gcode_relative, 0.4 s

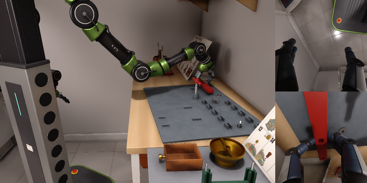R 586 -645 923, 17 12 -98, -57 82 0, 26, tips 0 -22 144, 12 21 146, -12 21 147. L 191 220 747, 30 0 -95, -95 0 -30, 126, tips 0 75 145, 12 -74 147, -12 -74 147. Base. Camera -629 -921 1339, 80 49 -36, 51 -86 -4

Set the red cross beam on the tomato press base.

T1 G91 G1 X-0.1 Y0.1 Z1.5 A0.0 B0.0 C0.0 S10.5
